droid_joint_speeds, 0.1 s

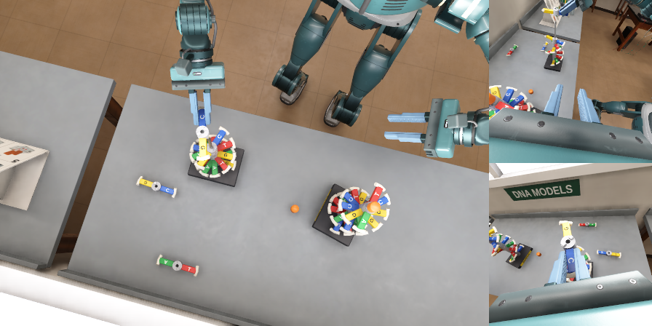R joints 112 46 -100 83 -81 46 6, 651 -190 333, 66 42 -62, 54 -84 0, 15. L joints 68 54 -31 102 -67 84 -27, 463 186 359, 21 -79 -58, -97 -26 0, 30. Torso joints 340. Base. Camera 834 18 1110, -18 -9 -98, -50 87 1

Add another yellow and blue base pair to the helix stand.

[-0.09, 0.03, -0.06, 0.15, -0.16, -0.15, 0.15, 1.00, 0.00, 0.00, 0.00, 0.00, 0.00, 0.00, 0.00, 0.73, 0.000, 0.000, 0.000, 0.00]
